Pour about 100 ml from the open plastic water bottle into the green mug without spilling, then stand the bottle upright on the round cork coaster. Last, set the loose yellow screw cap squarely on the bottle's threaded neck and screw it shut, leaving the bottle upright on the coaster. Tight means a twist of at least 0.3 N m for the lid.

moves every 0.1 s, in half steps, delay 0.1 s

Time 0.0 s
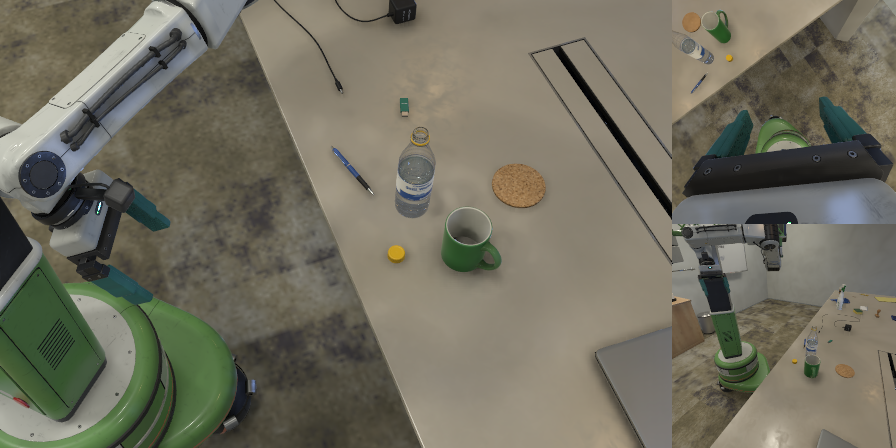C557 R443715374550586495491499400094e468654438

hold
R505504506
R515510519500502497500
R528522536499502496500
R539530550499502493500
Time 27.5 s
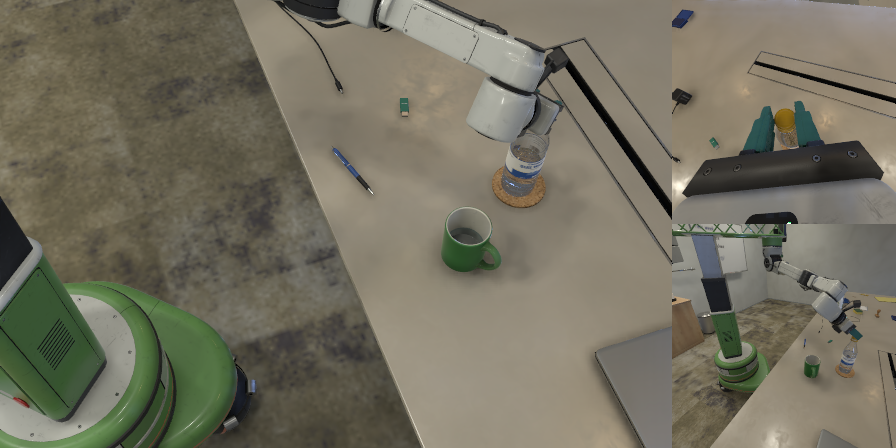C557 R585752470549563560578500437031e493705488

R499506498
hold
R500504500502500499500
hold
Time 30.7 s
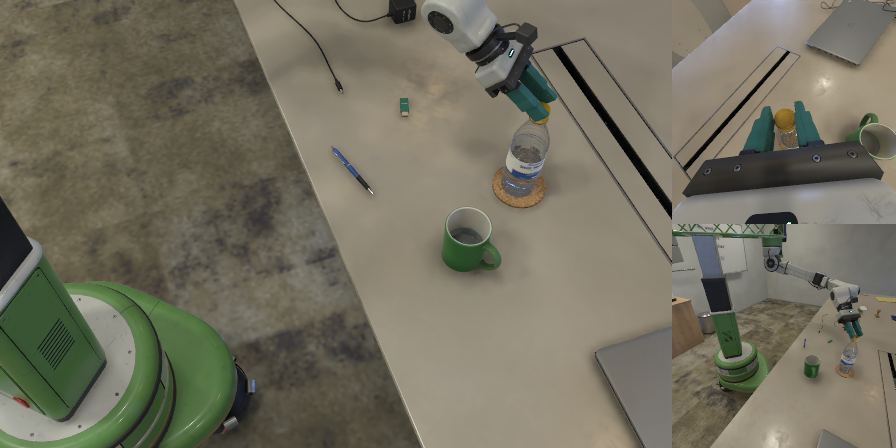C557 R586753467570562465455500411031e480712540

hold
hold
hold
R499500498500498500500
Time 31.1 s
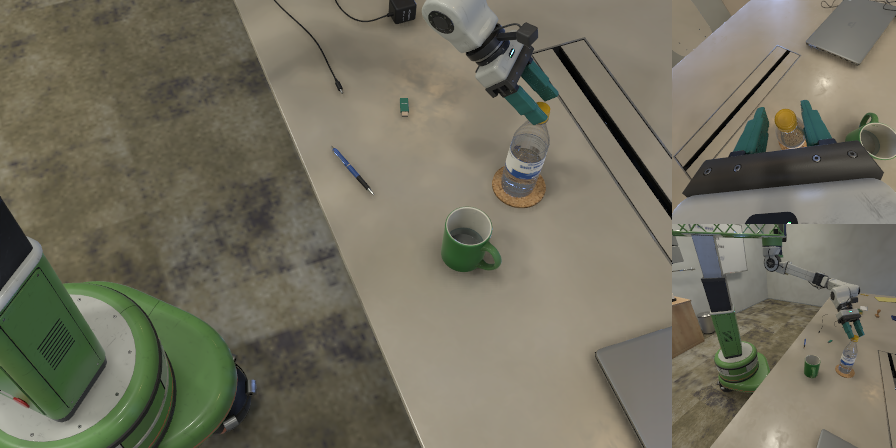C557 R586753467570562465455500410047e480712540

R500502500500482500500
R500502503500462500500
R501500502500442500500
R502496506502428499500
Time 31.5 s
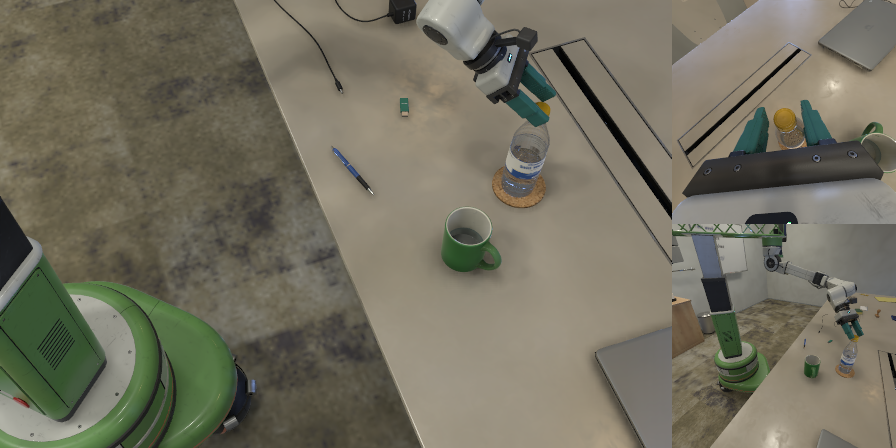C557 R586753467575562478472500404047e481711538

R502496506502418499500
R502496509502410499500
R499498508502406499500
R498496507502404499500
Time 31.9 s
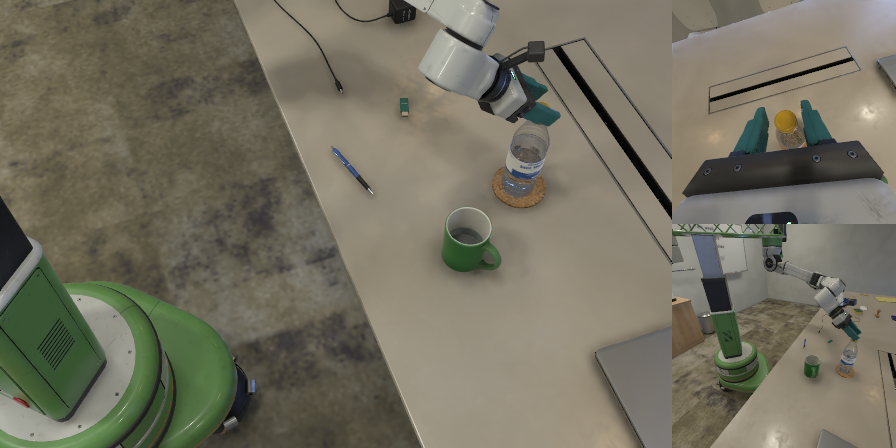C557 R586753469575562524531500405047e488710522

R494498505502416499500
R491498502502434499500
R492500503501458502500
R496500501501482502500
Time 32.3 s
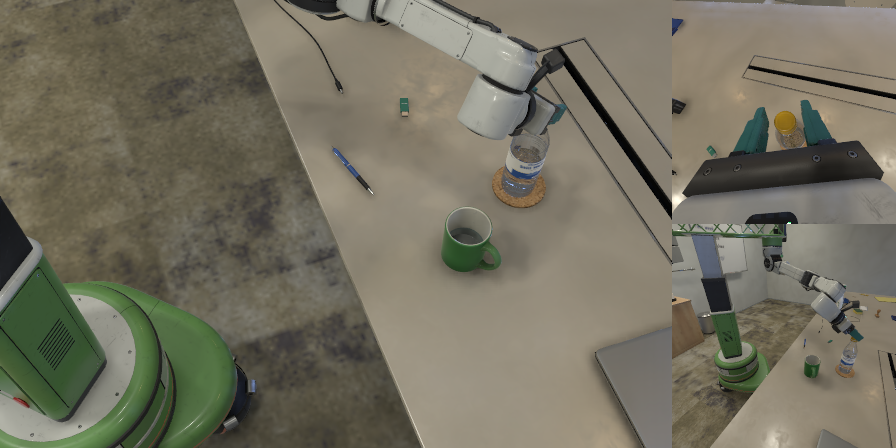C557 R586753470552562559575500434047e493706493

hold
hold
hold
R500500500500500500460
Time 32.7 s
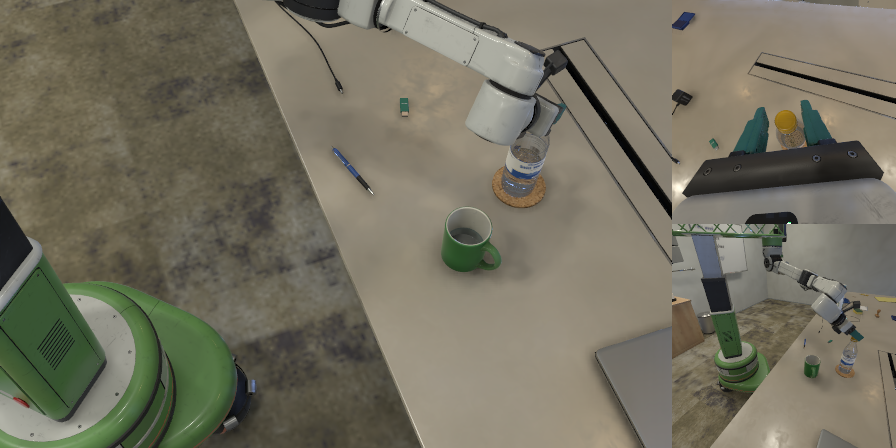C557 R585753470549562561578500437047e493704487

R500500500500500500460
R500500500500500500460
hold
R498498501500500500463
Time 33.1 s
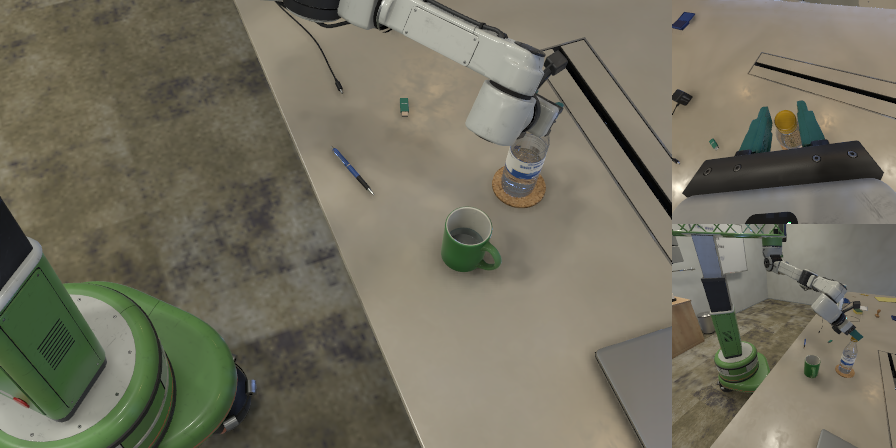C557 R585753470549562561578500437032e493704487

hold
R500500500
R500504497
R500510497498502501500
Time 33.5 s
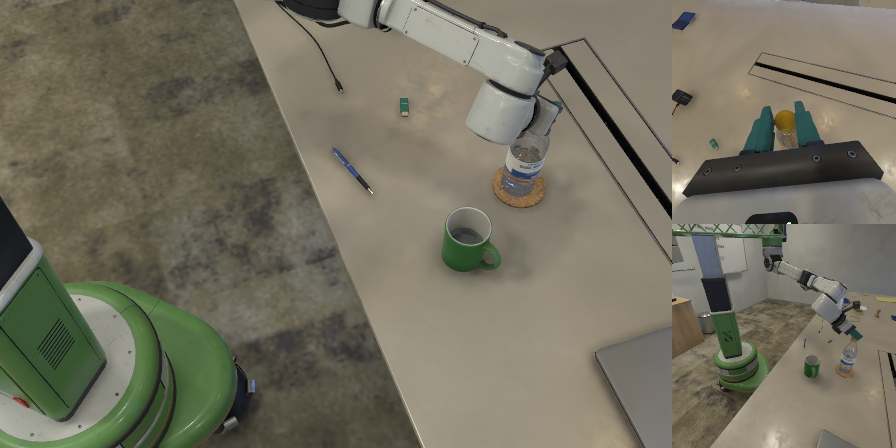C557 R585753470549562561578500437030e493704488

R500514497498512501500
R500516497498524501500
R503518498497538502500
R503520498497548502500
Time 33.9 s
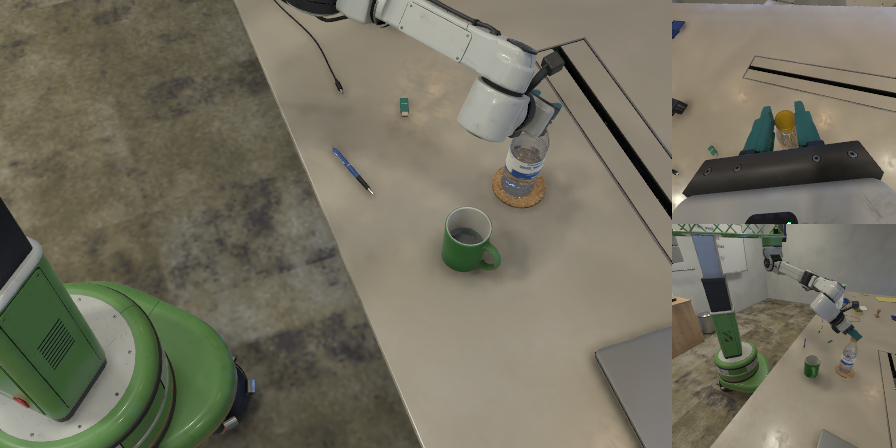C557 R586753469556561556570501429030e493706492

R500520497497552502500
R499522496497552502500
R501522494497554502500
R501524494498554504500
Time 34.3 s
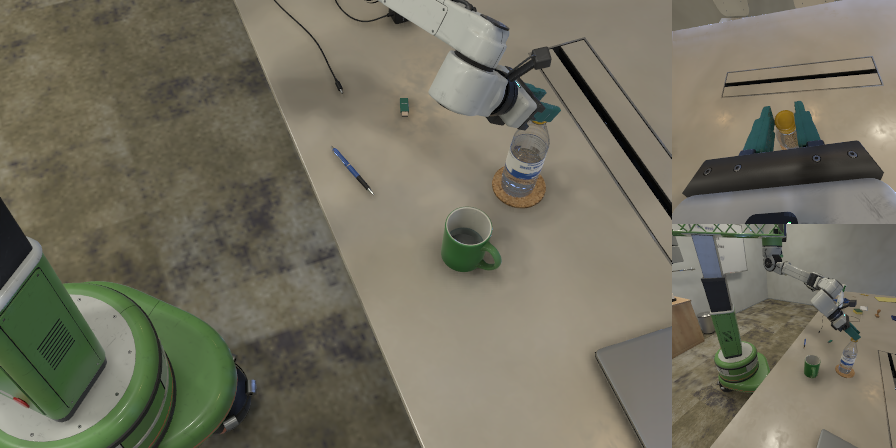C557 R586753469572561532541500409030e491710512

R499524496498554504500
R499526496498554504500
R499526496499554506500
R498528494499554506500
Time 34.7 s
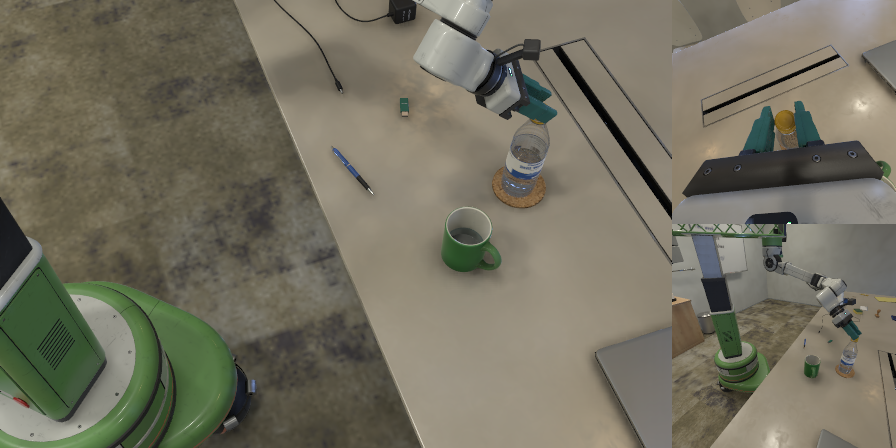C557 R586753468579561503504500400030e486713527

R498528494499554506500
R496528495499552506500
R496528495501542507500
R498526497502530506500
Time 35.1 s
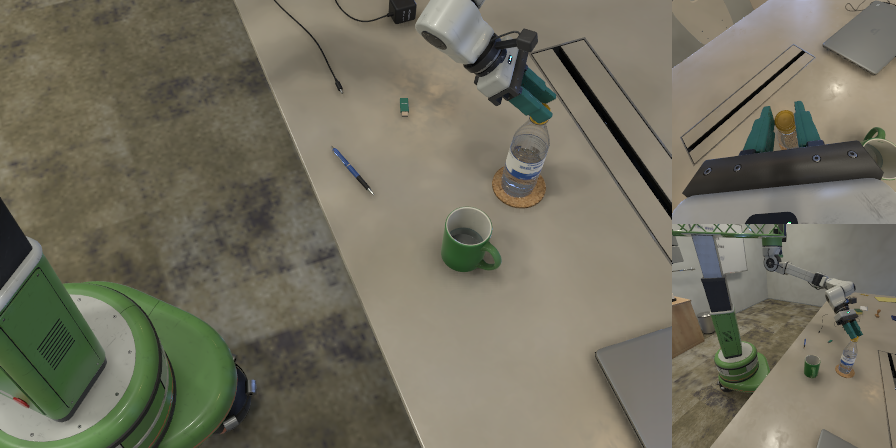C557 R586753467575561475468500405030e481713537

R499526498501516504500
R497526500
hold
hold
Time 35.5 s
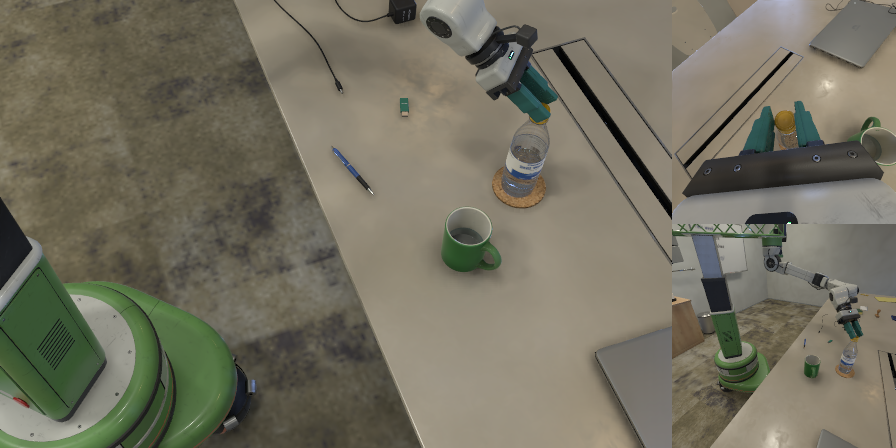C557 R586753467572561467458500409030e480713539

R500514500
R500504500501500504516
R500502500501500502500
hold
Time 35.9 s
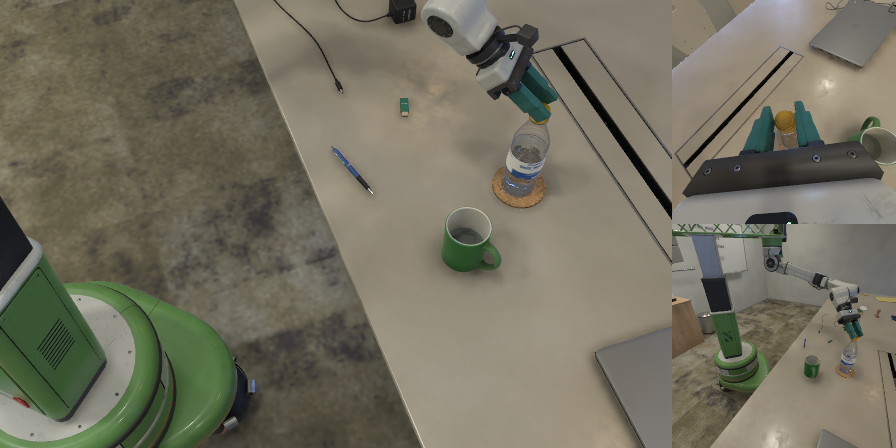C557 R586753467572561467458500409030e480713539

hold
R500500500
hold
hold
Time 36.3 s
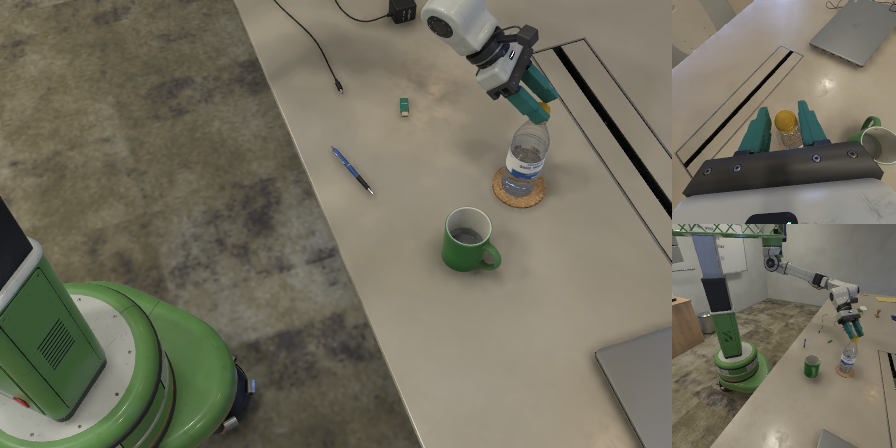C557 R586753467572562467458500409044e480713539

hold
R500500500500498500500
R500502500500482500500
R498502501500462500500
